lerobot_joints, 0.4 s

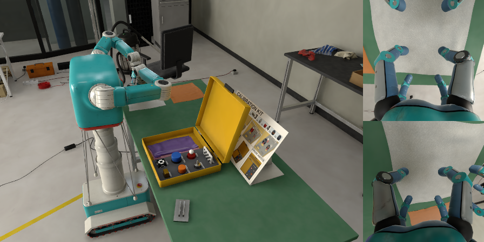R joints 87 6 -73 98 73 -80 63, 301 139 67, 7 24 -97, 69 69 22, 79, tips 0 -46 123, 46 0 123, 0 46 123, -46 0 123. L joints 58 90 -63 144 -94 63 -67, 300 273 69, 7 -24 -97, -71 -69 12, 79, tips 0 46 123, 46 0 123, 0 -46 123, -46 0 123. Torso joints 384. Base. Camera 38 -1480 952, 26 79 -56, 95 -31 -1
{"right_j1.pos": 86.5, "right_j2.pos": 5.6, "right_j3.pos": -73.4, "right_j4.pos": 98.4, "right_j5.pos": 72.8, "right_j6.pos": -80.2, "right_j7.pos": 63.4, "right_grip.pos": 63, "right_thumb_x.pos": 0.0, "right_thumb_y.pos": -46.2, "right_thumb_z.pos": 122.8, "right_index_x.pos": 45.8, "right_index_y.pos": 0.0, "right_index_z.pos": 123.4, "right_middle_x.pos": 0.0, "right_middle_y.pos": 46.0, "right_middle_z.pos": 123.2, "right_ring_x.pos": -46.1, "right_ring_y.pos": 0.0, "right_ring_z.pos": 123.1, "left_j1.pos": 57.6, "left_j2.pos": 90.1, "left_j3.pos": -63.5, "left_j4.pos": 143.5, "left_j5.pos": -93.6, "left_j6.pos": 63.4, "left_j7.pos": -67.4, "left_grip.pos": 62, "left_thumb_x.pos": 0.0, "left_thumb_y.pos": 45.9, "left_thumb_z.pos": 123.0, "left_index_x.pos": 46.1, "left_index_y.pos": 0.0, "left_index_z.pos": 123.2, "left_middle_x.pos": 0.0, "left_middle_y.pos": -46.0, "left_middle_z.pos": 123.3, "left_ring_x.pos": -46.0, "left_ring_y.pos": 0.0, "left_ring_z.pos": 123.1, "t1.pos": 383.9, "forward.pos": 0.0, "left.pos": 0.0, "turn_left.pos": 0.0}

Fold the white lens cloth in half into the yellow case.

{"right_j1.pos": 85.8, "right_j2.pos": 5.5, "right_j3.pos": -74.1, "right_j4.pos": 98.2, "right_j5.pos": 72.0, "right_j6.pos": -79.7, "right_j7.pos": 63.3, "right_grip.pos": 63, "right_thumb_x.pos": 0.0, "right_thumb_y.pos": -46.4, "right_thumb_z.pos": 122.8, "right_index_x.pos": 46.1, "right_index_y.pos": 0.0, "right_index_z.pos": 123.4, "right_middle_x.pos": 0.0, "right_middle_y.pos": 46.4, "right_middle_z.pos": 123.2, "right_ring_x.pos": -45.7, "right_ring_y.pos": 0.0, "right_ring_z.pos": 123.1, "left_j1.pos": 56.7, "left_j2.pos": 89.4, "left_j3.pos": -64.0, "left_j4.pos": 143.2, "left_j5.pos": -95.3, "left_j6.pos": 63.1, "left_j7.pos": -67.1, "left_grip.pos": 63, "left_thumb_x.pos": 0.0, "left_thumb_y.pos": 46.1, "left_thumb_z.pos": 123.0, "left_index_x.pos": 45.9, "left_index_y.pos": 0.0, "left_index_z.pos": 123.2, "left_middle_x.pos": 0.0, "left_middle_y.pos": -46.3, "left_middle_z.pos": 123.3, "left_ring_x.pos": -45.7, "left_ring_y.pos": 0.0, "left_ring_z.pos": 123.1, "t1.pos": 383.9, "forward.pos": 0.9, "left.pos": -0.1, "turn_left.pos": 0.1}
